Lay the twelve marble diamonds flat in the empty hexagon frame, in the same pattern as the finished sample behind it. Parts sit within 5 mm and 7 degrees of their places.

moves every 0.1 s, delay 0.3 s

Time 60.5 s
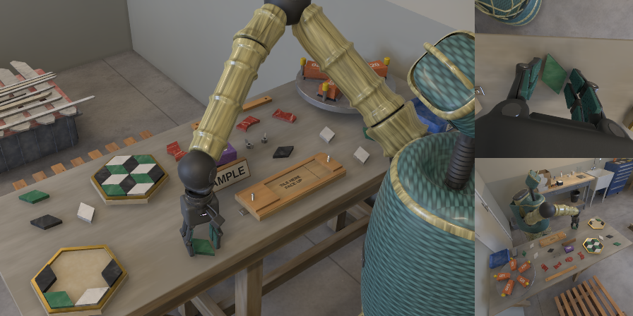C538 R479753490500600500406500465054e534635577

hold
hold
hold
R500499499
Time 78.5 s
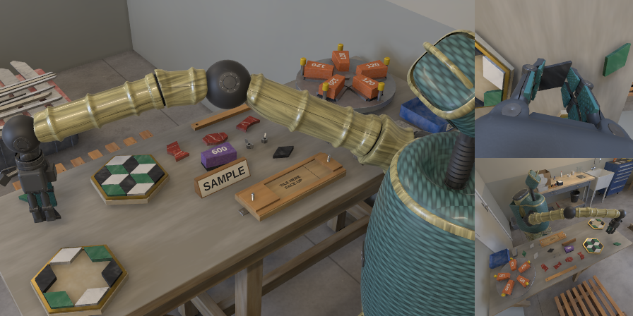C538 R381740508500600501486499599041e496668534

R519497479500517500500
R518498479500517500500
R518499478499518500500e508483494
R518500479500518499500e508486494
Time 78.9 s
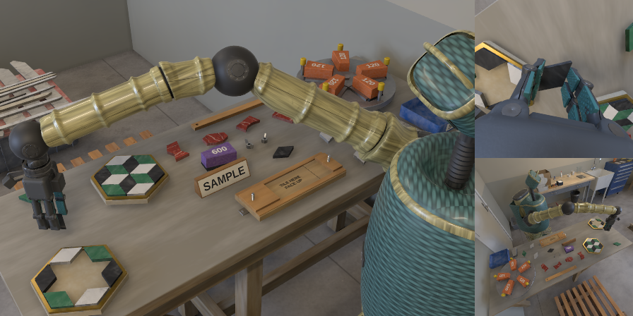C538 R389738497500600501517499599041e502656532

R518499479500517499500
R518500479500517500500
R518500479500517500500
R518501480500517500500
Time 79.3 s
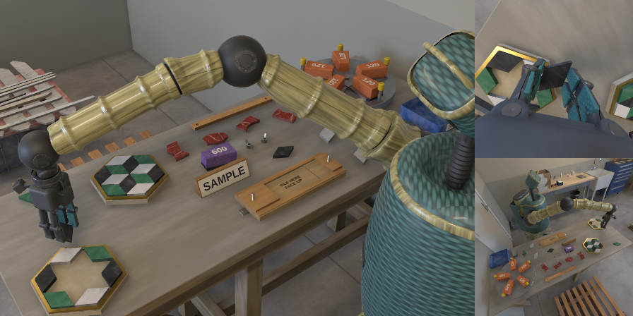C538 R396738489500600500540500592041e504650529

R516503482500518500500
R513506485500518500500
R509507488500517500500
R506508493500514500500
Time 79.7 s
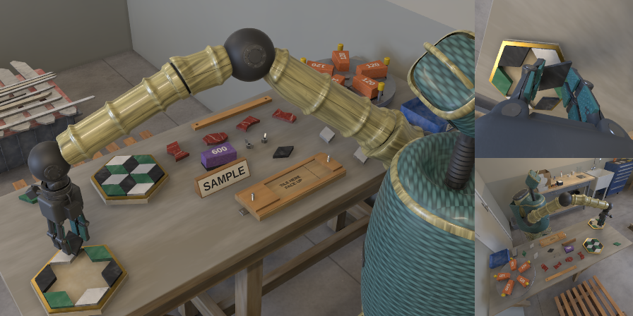C538 R404739480500600500562500578041e508643523

R503508496500510500500
R501504499500506500500
R500501500
hold
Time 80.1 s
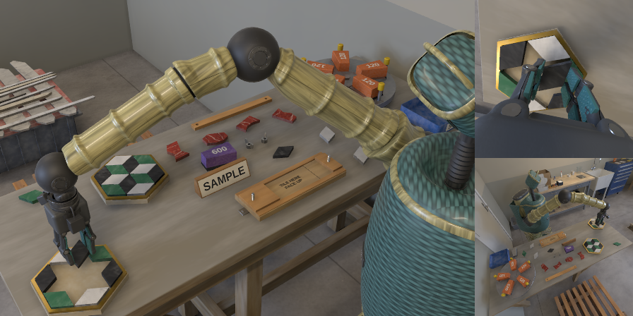C538 R407742475500600500579500561041e510640517

hold
R500503500500500500500
R500507500500501500500e497505503
R500508499e496505503
R500506500e498503501
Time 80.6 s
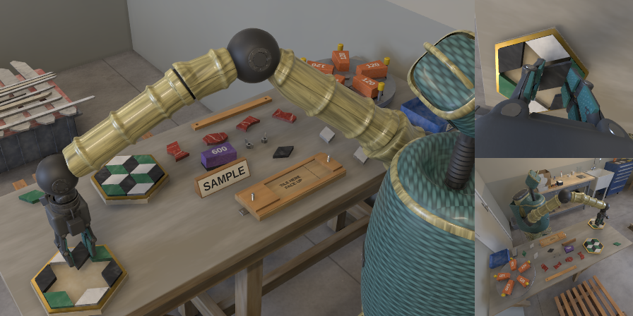C538 R407743475500600500581500558041e510640516

R500504501e498502500
R500504501
R499503502
hold
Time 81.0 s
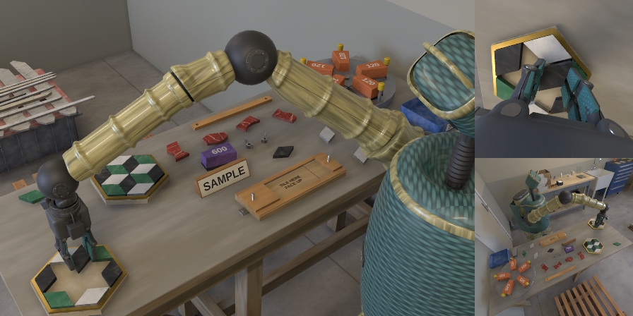C538 R407746475500600500582500558041e509641517

hold
hold
R501500500500500500510
hold
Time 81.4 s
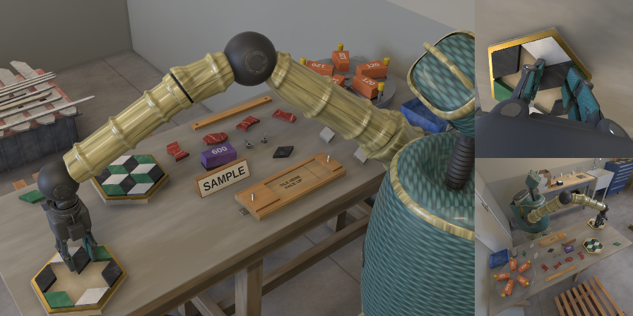C538 R407747476500600500582500558041e509642517

hold
hold
R500495500
R500485500
R506473505
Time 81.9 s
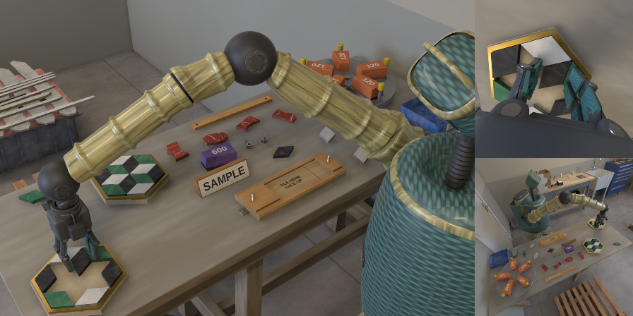C538 R407747476500600500582500558052e509642517

R515465512
R525466521500500500513
R533474529e529467527
R538484534e531469532
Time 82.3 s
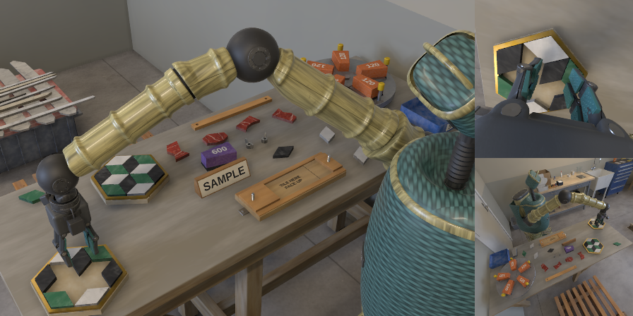C538 R408741476500600500582500558052e511638518

R541491535e531471532
R542496536500499499500
R542498536
R542500535
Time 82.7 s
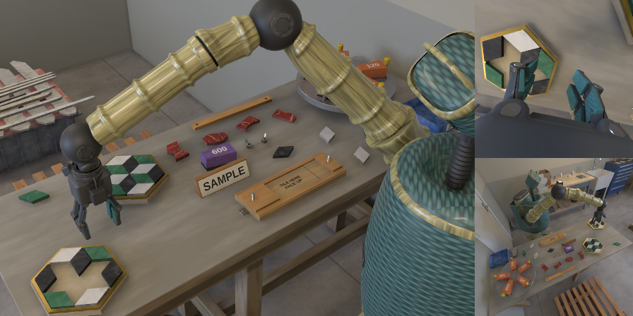C538 R424730490499600500582501558065e528621532

R541500535
R535500530e527487525
R526500523e520492520
R516500514
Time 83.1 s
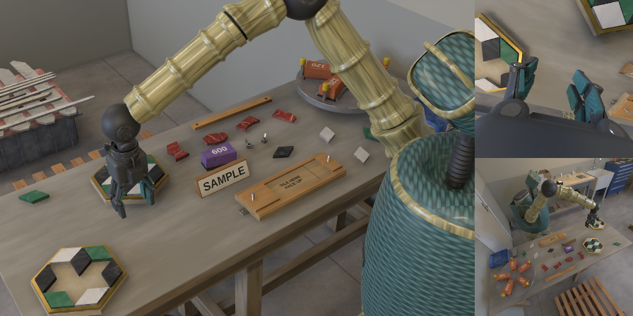C538 R440729503499600500581501559065e539613541

R507500505
hold
hold
hold
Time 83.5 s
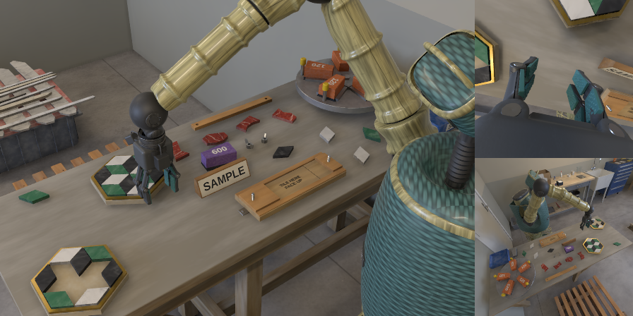C538 R452729513500600500581501559065e548609549

hold
hold
B500500494
B500500484
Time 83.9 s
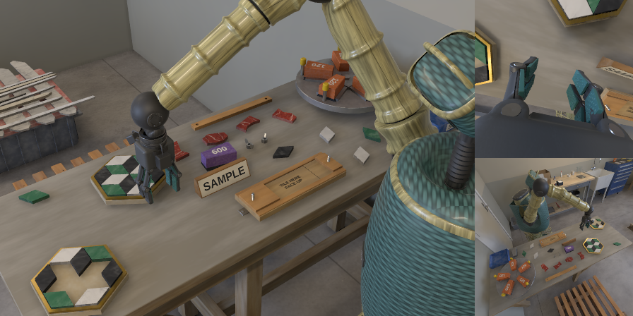C538 R453729514500600500581500559065e549609549

B499500473
R501499502 B498500462
B498500452
B498500443
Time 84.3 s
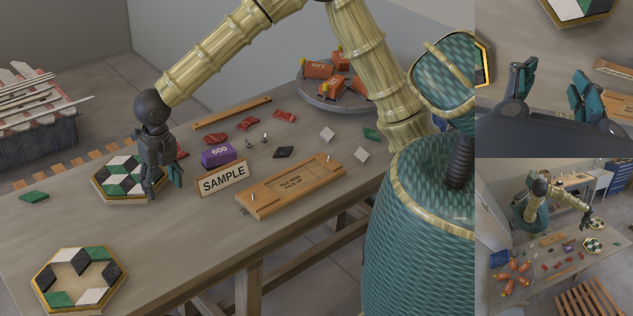C538 R455729519500600500583500556065e550609551

R500500501 B497500437
B497500430
R501499500 B497500425
B496500423
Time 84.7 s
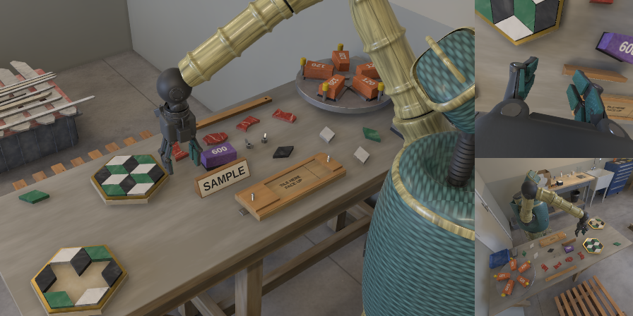C538 R467729544500600500591500543065e565608560

R501500500 B496500422
B497500424
B497500426
B496500430
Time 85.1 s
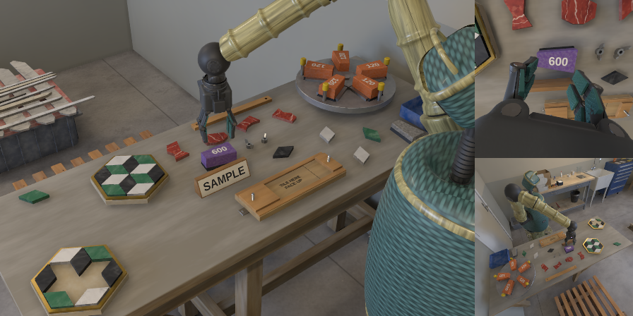C538 R492729578500600500598500521065e590609570

B497500436
R499499499 B498500443
B498500451
R499501499 B498500461
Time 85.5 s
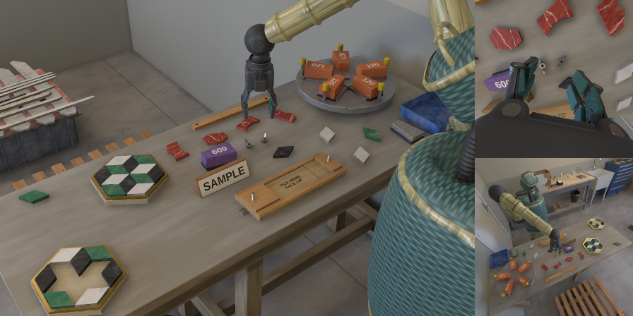C538 R523729604500600500600500499065e618609575

R499499498 B498500471
B499500483
R498500499
hold
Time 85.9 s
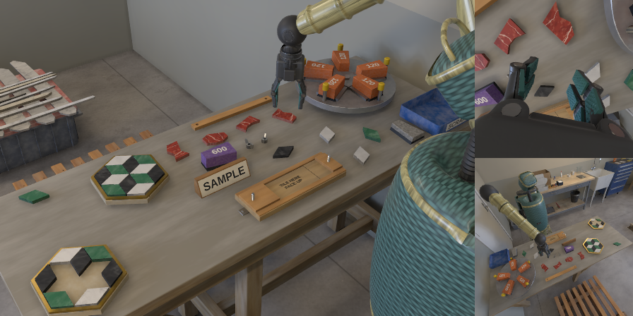C538 R545729616500600500599500485065e636609574

hold
hold
R500500500
hold
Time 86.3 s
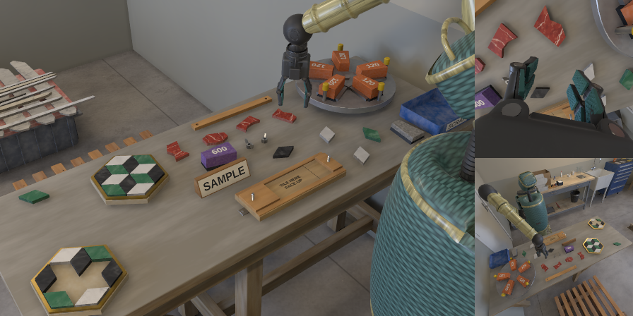C538 R547729617500600500599500483065e640608573

hold
hold
R509501499
R520502498
R534502498
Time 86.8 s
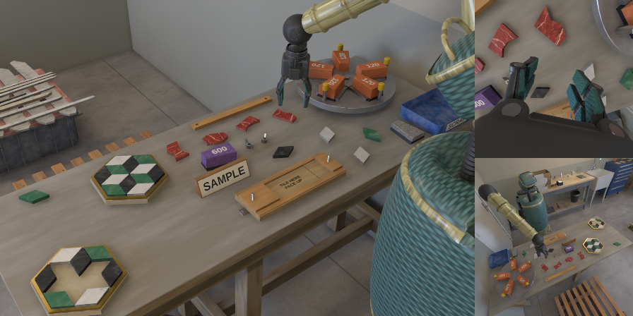C538 R547729617500600500599500483065e639608573

R544502497
R549502496e540492495
R551501496e543493495
R553501497e544493492
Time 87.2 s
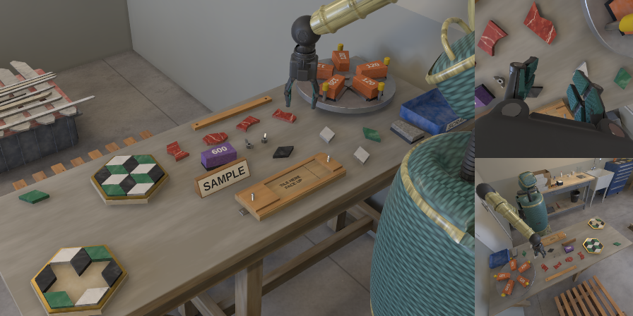C538 R555730617500600500599500483065e646606572

R553500496e543494490
R553500496500501499500e544495488
R553500496e543496488
R550504496e539498489
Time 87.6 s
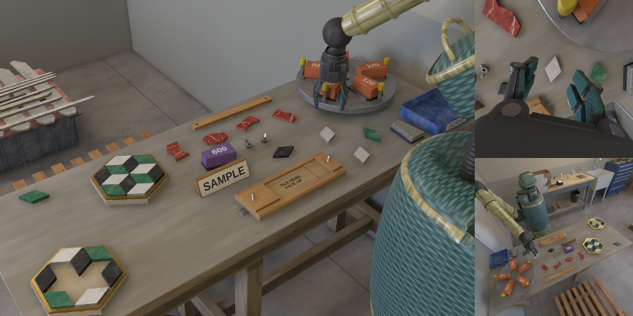C538 R578731615499600500599501483065e664603569

R545509497e533500491
R532514498
R518516499
R507511500
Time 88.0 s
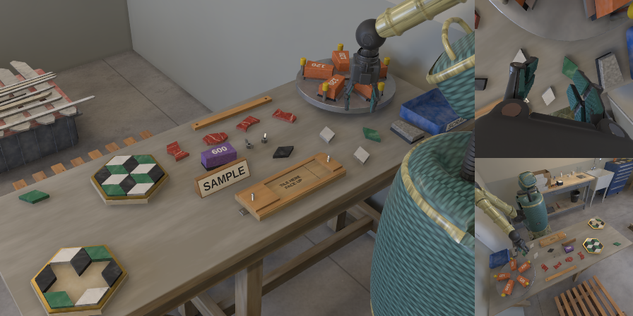C538 R601732612499600500598501482065e684602564

hold
hold
hold
R499502497500495500489
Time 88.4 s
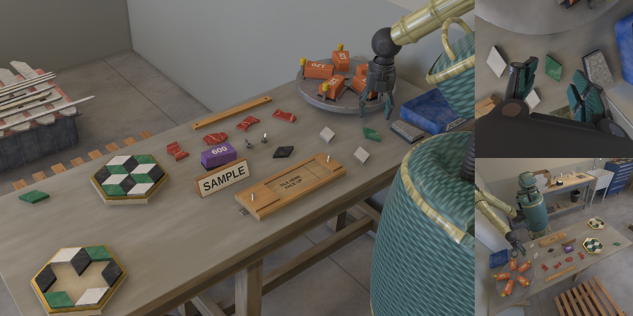C538 R610738612500600500598500482065e689603563

R499505494500490500500
R500508493500489500500
R500511494500490500500
R499520496500493500500e496507514
